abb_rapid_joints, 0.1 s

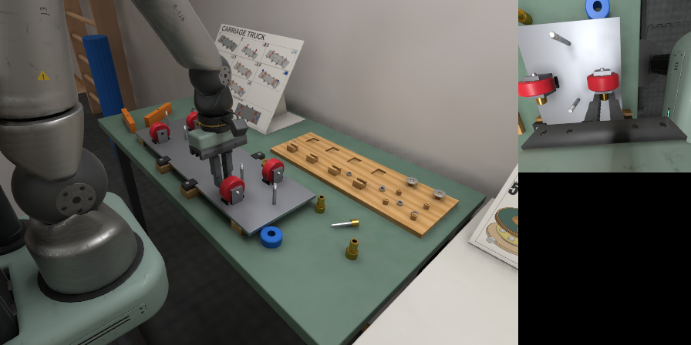R joints -7 2 2 144 -10 35 105, 322 22 35, 0 -9 -100, -100 -3 0, 14. Torso joints 476. Base. Camera 27 -465 423, 53 65 -55, 78 -62 1
MoveAbsJ [-6.7,2.4,2.0,144.0,-9.5,34.6,104.7], vmax, fine, tool0;
g_MoveTo 14.2;
Set_torso [475.6];
Set_base [0.0,0.0,0.0];

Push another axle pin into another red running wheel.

MoveAbsJ [-6.6,2.4,1.9,144.0,-9.5,34.6,104.5], vmax, fine, tool0;
g_MoveTo 8.4;
